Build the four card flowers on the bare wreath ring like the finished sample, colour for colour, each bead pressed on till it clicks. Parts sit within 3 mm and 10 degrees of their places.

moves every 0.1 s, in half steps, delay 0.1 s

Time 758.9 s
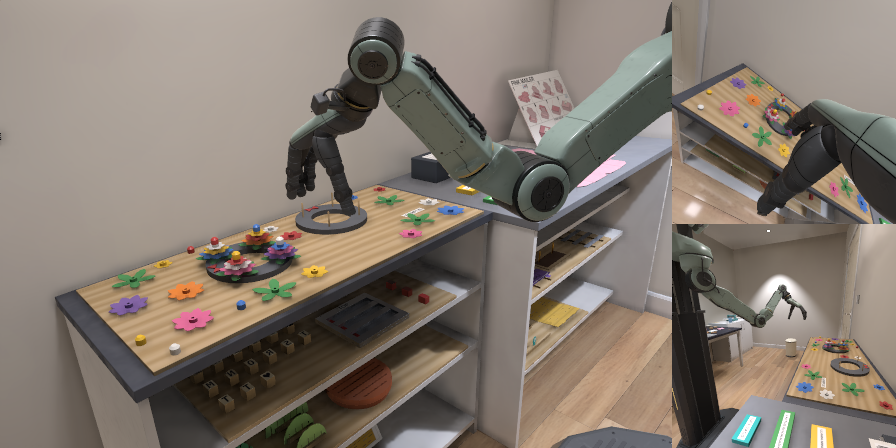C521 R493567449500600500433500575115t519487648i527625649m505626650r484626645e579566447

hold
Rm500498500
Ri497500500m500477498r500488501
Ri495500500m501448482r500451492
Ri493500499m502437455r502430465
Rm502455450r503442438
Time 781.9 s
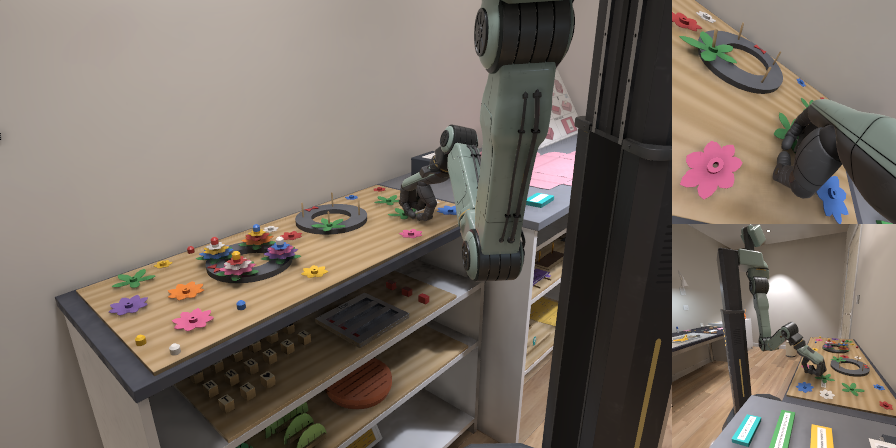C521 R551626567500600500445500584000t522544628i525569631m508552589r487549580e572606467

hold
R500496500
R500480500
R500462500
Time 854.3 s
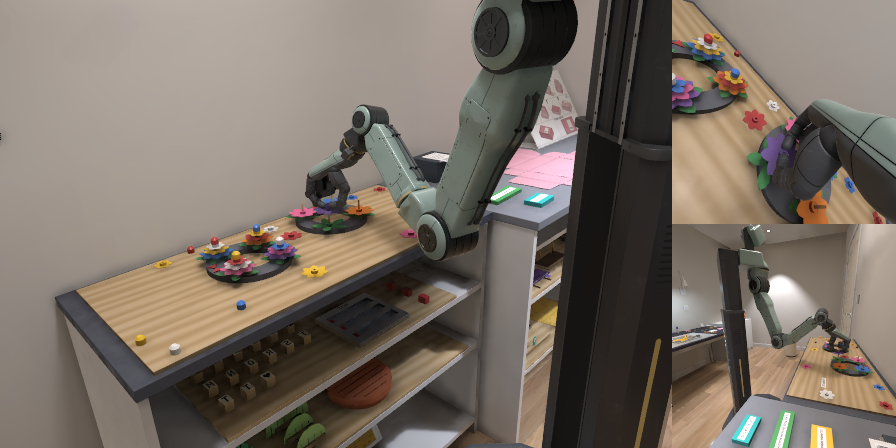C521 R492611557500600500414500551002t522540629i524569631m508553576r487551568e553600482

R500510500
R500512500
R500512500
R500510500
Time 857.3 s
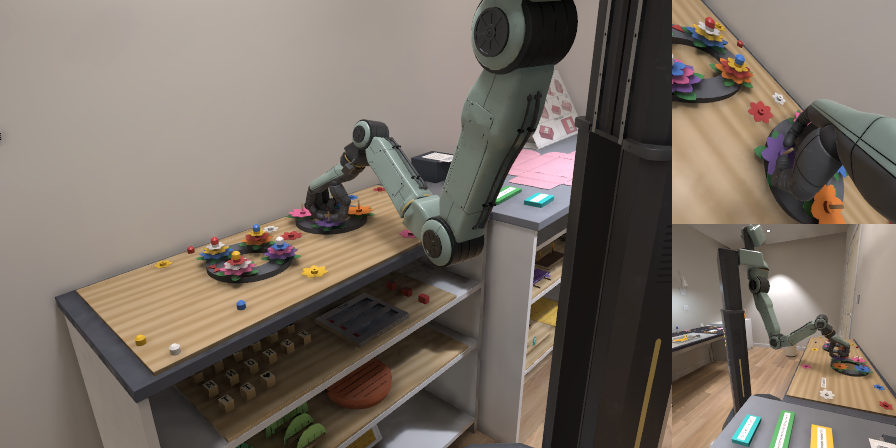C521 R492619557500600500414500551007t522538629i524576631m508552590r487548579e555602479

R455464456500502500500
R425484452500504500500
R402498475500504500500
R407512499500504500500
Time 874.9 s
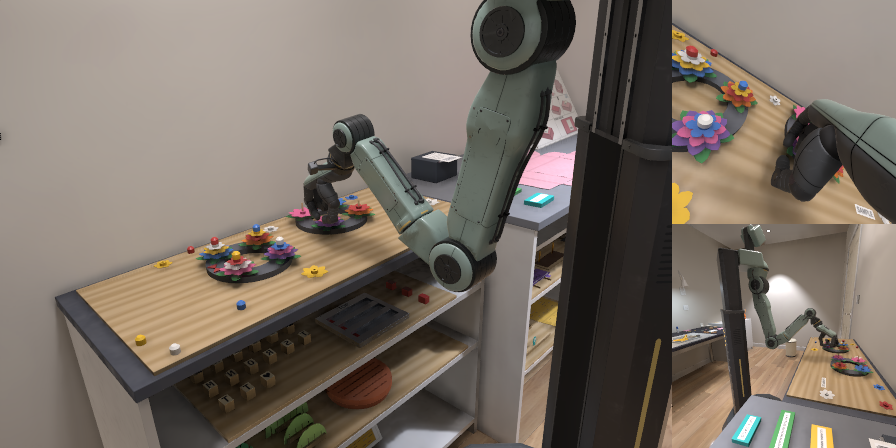C521 R489611531500600501448499585008t522537629i523576631m508552589r487549579e557606462

R488502399500518500500
R488504399497518500500
R487510402497516500500
R488518416497514500500
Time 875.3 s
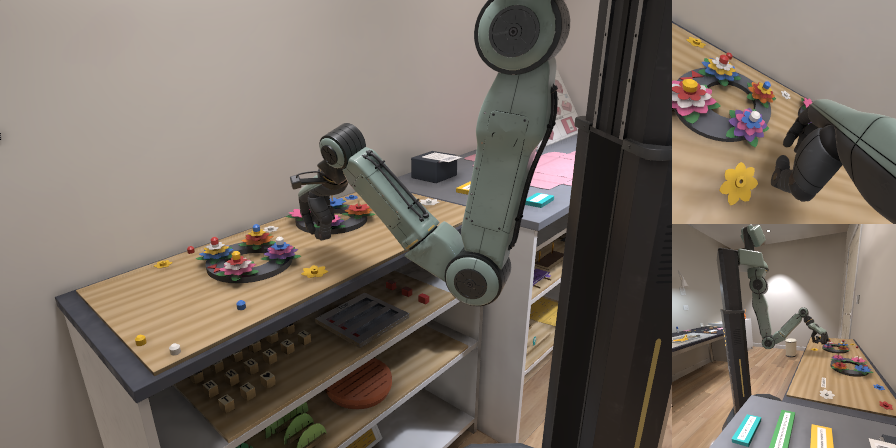C521 R486611512500600501459499591008t522537629i523576631m508552589r487549579e561608452

R492528440497510500500
R496526466
R498512487
hold
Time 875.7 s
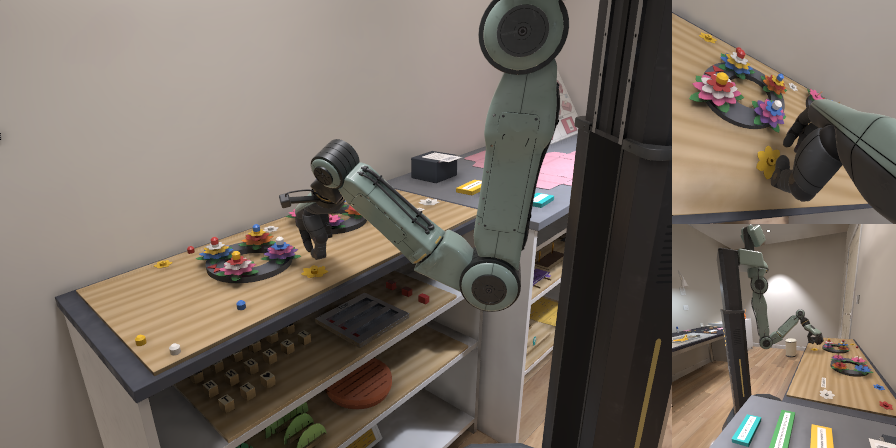C521 R485616498500600501466499594008t522537629i523576631m508552589r487549579e566608449

hold
R498516501500502500500
R497534500
R499540498
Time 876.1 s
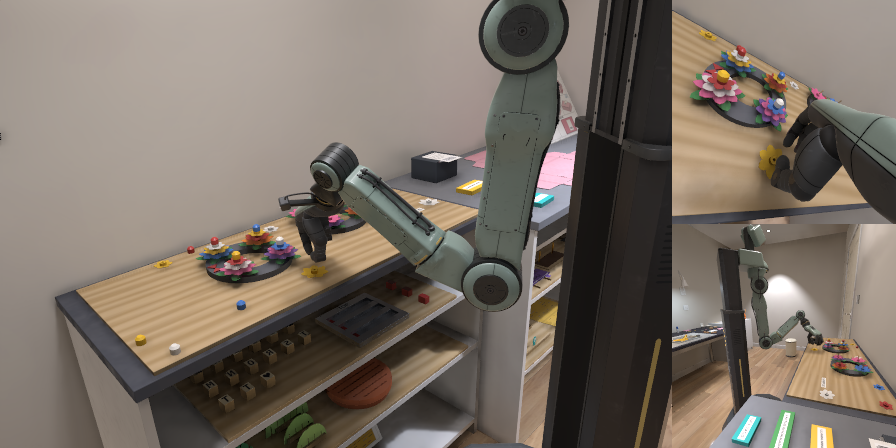C521 R484619498500600500467500594008t522537629i523576631m508552589r487549579e566608448

R500538500
R500530500
R500516500
R500506500
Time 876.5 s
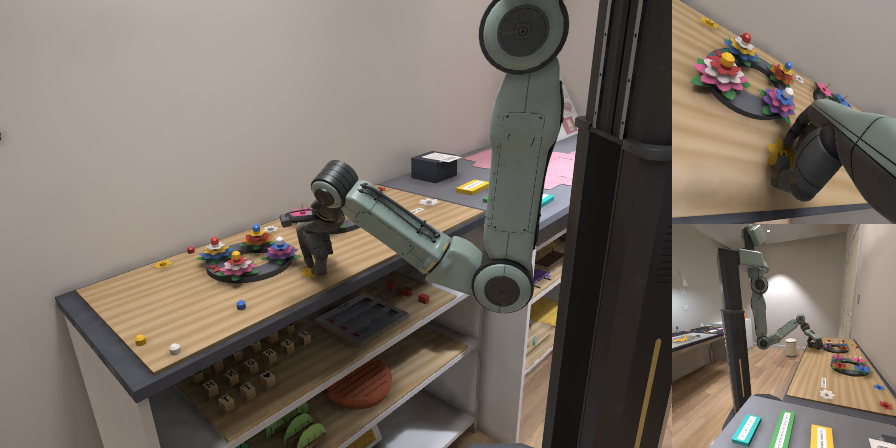C521 R484625498500600500466500594008t522537629i523576631m508552589r487549579e571608447

hold
hold
Rt500501500i500497499
Rt500504500i501494499
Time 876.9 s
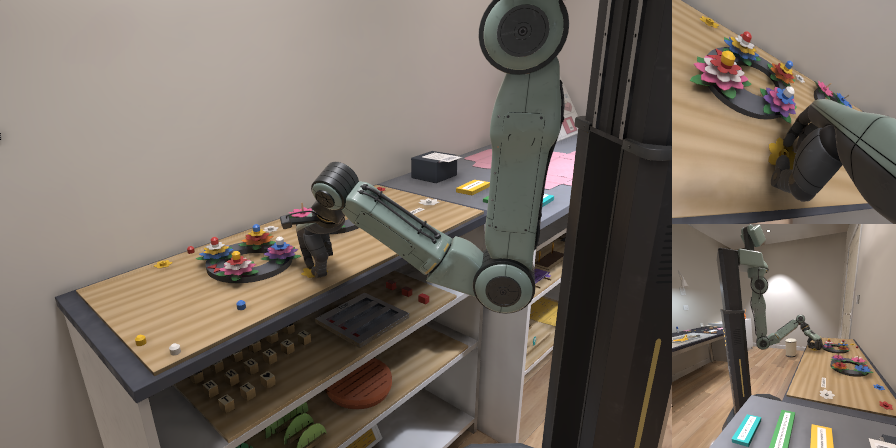C521 R484626498500600500466500594008t522537629i523576631m508552589r487549579e571608447

hold
Rt500503500i500496500
Rt500502500i500498500
Rt500499499
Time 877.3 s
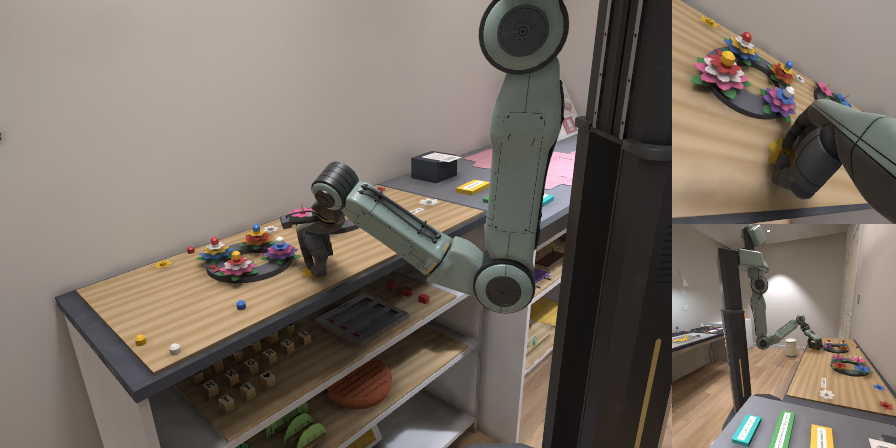C521 R484626498500600500466500594002t522540629i524571631m508552589r487549579e571608447

Rt501501498i501496498m500500497r500500497
Rt501503498i501495497m500500496r500500496
Rm500500496
Rt500506499i501495498m500500496r500500497
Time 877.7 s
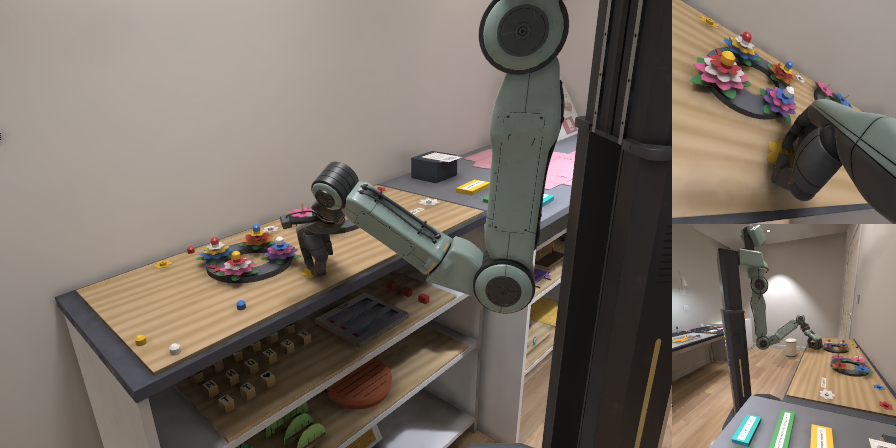C521 R484626498500600500466500594002t523540628i525569630m508552587r487549577e571608447

Rm500500496r500500497
Rm500500496r500500497
Ri501494497m500500496r500501497
R500498500m500500496r500501497
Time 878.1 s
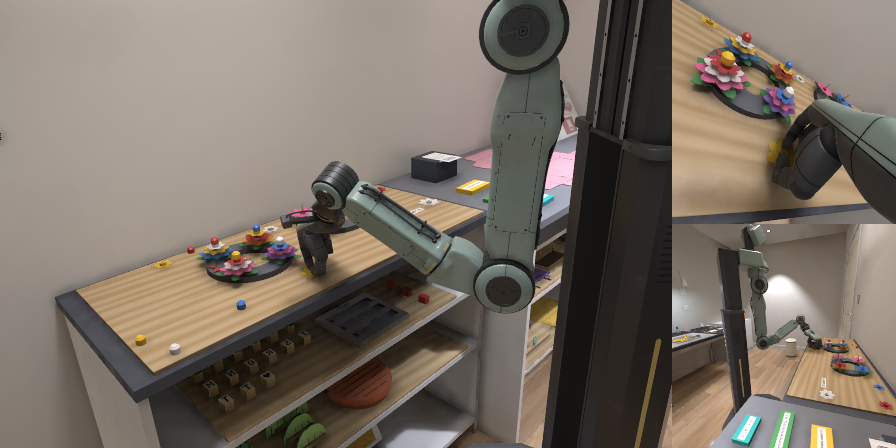C521 R484626498500600500466500594001t523541629i525570631m508552581r487549573e571608447

R501484502
R500464507500498500500m500501497r500501497
R502442530
R506432557
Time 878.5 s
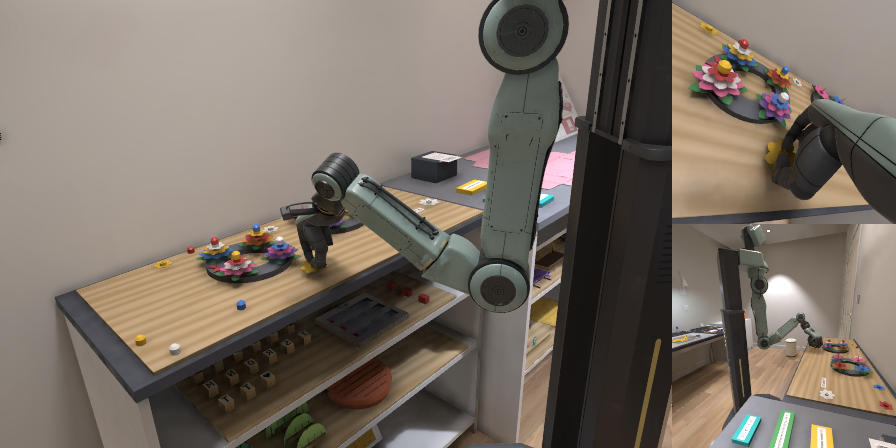C521 R484621499500600500465500594002t523541629i525569631m508553577r487550569e569608447

R507444583500498500500t500506497i501494497m500501499r499501499
R508462599
R512476608500498500500
R512488611502496499500
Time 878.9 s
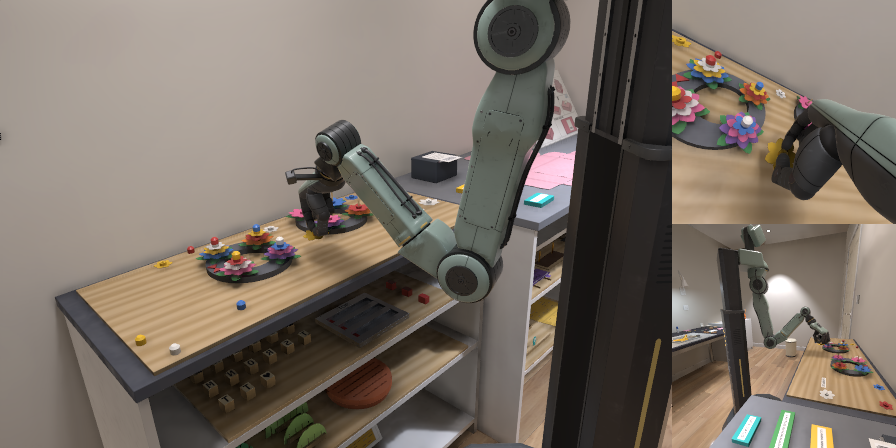C521 R486610518499600499464500593002t523541629i525569631m508554576r486551568e558607455

R512494611
R512498611502498499500
R512500611503498500500
R510500612503496500500
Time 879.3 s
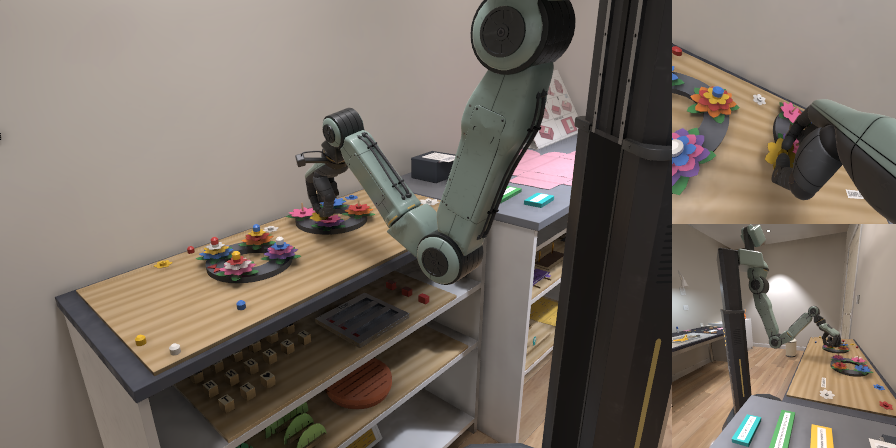C521 R489608543501600499462501592002t523541629i525569631m508554576r486551568e552604467

R509500611
R511502610501498502500
R512502611501498502500
R510500612503498500500
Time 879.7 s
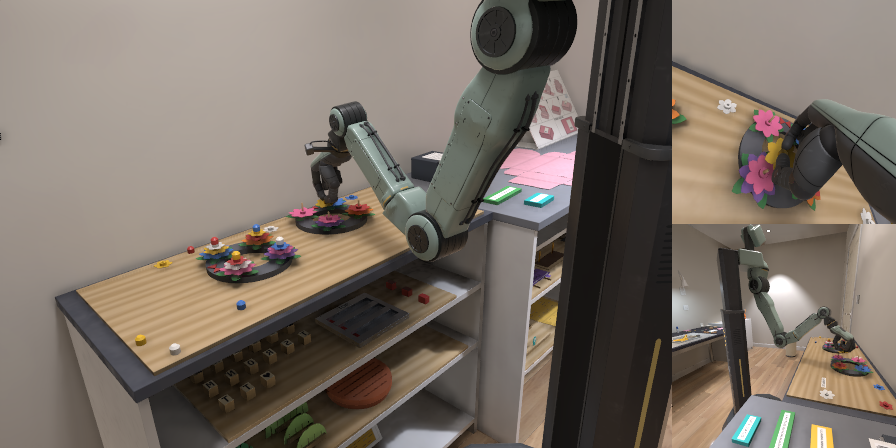C521 R491609567500600499460501591002t523541629i525569631m508554576r486551568e548599481

R509502611503498500500
R509504604503498500500
R506506581
R505506555
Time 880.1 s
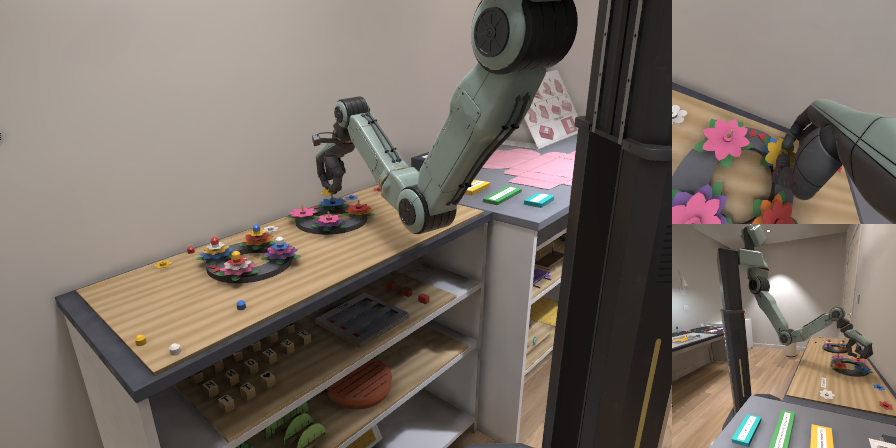C521 R494609591501600499458501591002t523541629i525569631m508554576r486551568e545591497

R502504528
hold
hold
hold
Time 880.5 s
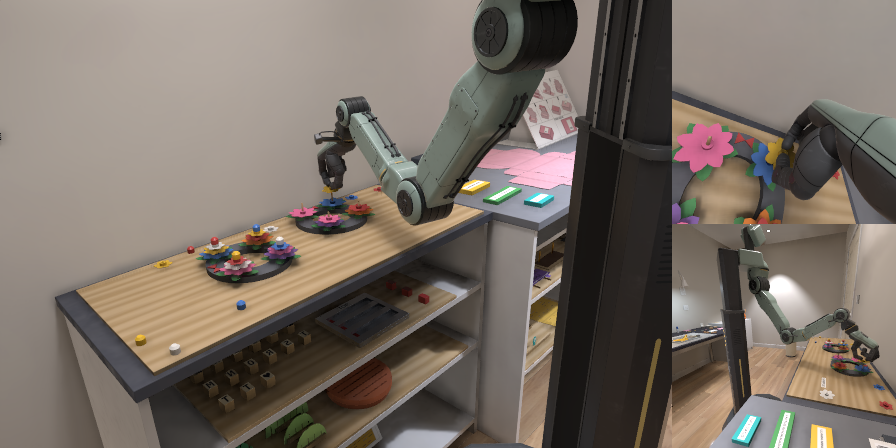C521 R494609596500600500458500591002t523541629i525569631m508554576r486551568e545588501

hold
hold
R499502498500498500500
R498506501500494500500
R500510500500494500500
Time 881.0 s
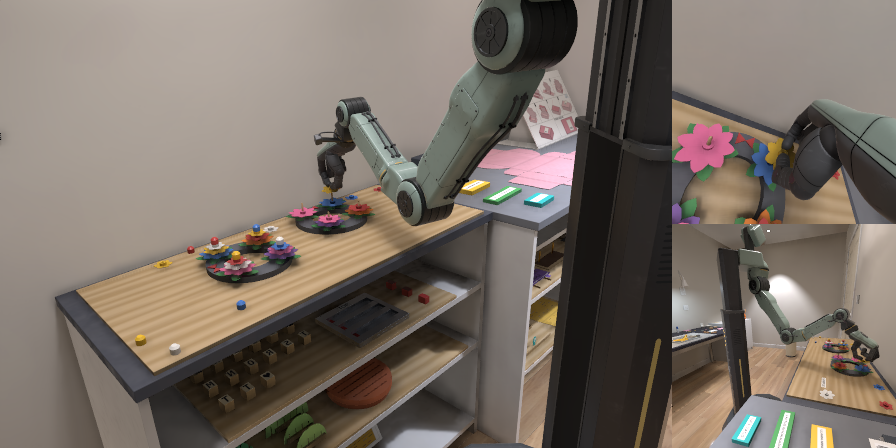C521 R494609596500600500458500591002t523541629i525569631m508554576r486551568e545589501

R500510500
R500510500
R500510500
R500512500
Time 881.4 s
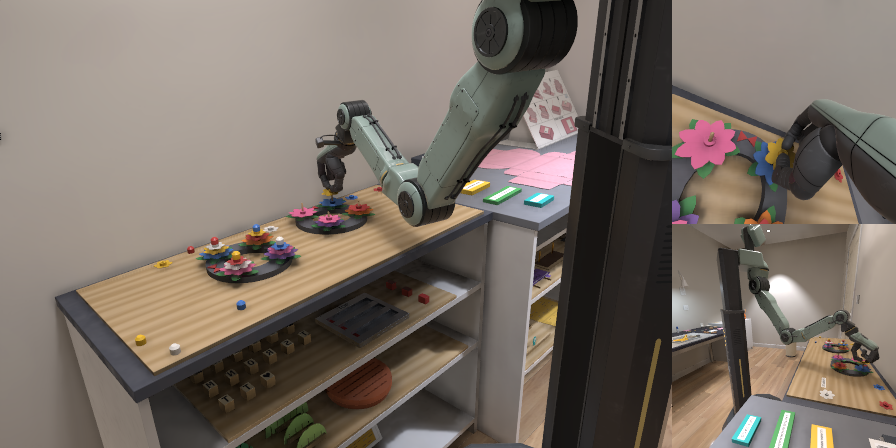C521 R494612596500600500455500589002t523541629i525569631m508554576r486551568e546589501

R500512500
R500512500
R502510499
R500510497
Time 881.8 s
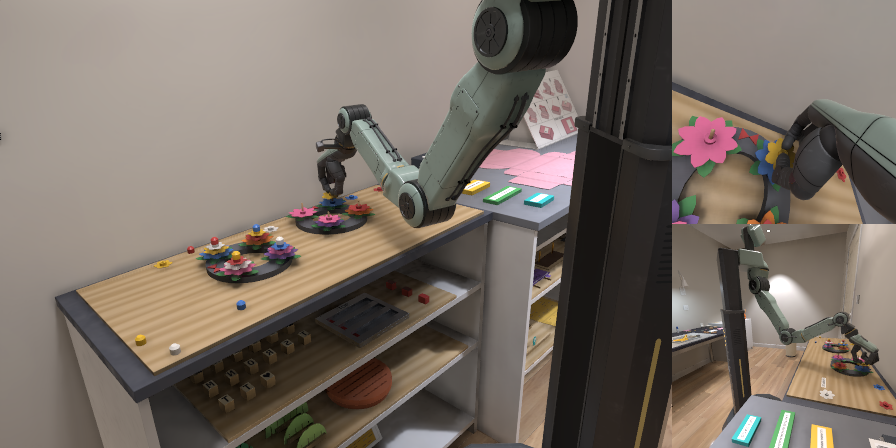C521 R494614597500600500455500589002t523541629i525569631m508554576r486551568e546590500

R499512498
R499512498
R500510500
R500508500t500503499i501497499
